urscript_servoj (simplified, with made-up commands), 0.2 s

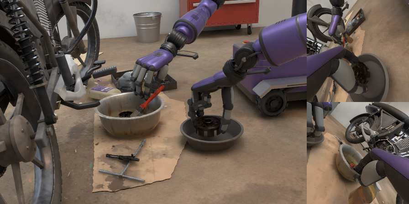R joints 51 8 -66 64 -3 -18 30, 844 103 108, 35 16 -92, 63 69 36, 4, tips 27 68 216, 36 94 219, 7 101 219, -21 111 213, -48 96 191. L joints 26 53 -48 99 44 -25 -25, 611 407 81, 18 13 -98, -54 84 1, 113, tips 26 -11 218, 42 -148 219, 10 -154 219, -18 -76 98, -39 -74 89. Torso joints 98. Camera 928 1676 701, -6 -93 -37, -99 9 -6
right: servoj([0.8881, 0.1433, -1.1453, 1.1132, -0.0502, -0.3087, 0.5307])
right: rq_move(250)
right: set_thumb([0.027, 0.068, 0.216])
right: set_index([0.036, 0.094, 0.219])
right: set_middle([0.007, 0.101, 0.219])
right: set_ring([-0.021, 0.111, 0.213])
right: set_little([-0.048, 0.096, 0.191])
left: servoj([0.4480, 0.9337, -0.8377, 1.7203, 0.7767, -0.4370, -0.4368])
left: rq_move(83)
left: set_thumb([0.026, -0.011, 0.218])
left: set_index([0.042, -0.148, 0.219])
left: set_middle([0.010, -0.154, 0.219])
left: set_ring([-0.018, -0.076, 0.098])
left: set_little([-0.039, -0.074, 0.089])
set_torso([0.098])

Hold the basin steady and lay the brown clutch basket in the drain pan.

right: servoj([0.8971, 0.1438, -1.1562, 1.1192, -0.0311, -0.3351, 0.5317])
right: rq_move(255)
right: set_thumb([0.030, 0.097, 0.205])
right: set_index([0.035, 0.074, 0.211])
right: set_middle([0.007, 0.091, 0.214])
right: set_ring([-0.021, 0.106, 0.211])
left: servoj([0.4506, 0.9226, -0.8697, 1.6698, 0.8073, -0.3884, -0.4776])
left: rq_move(106)
left: set_thumb([0.027, -0.050, 0.214])
left: set_index([0.040, -0.130, 0.218])
left: set_middle([0.010, -0.134, 0.217])
left: set_little([-0.038, -0.073, 0.089])
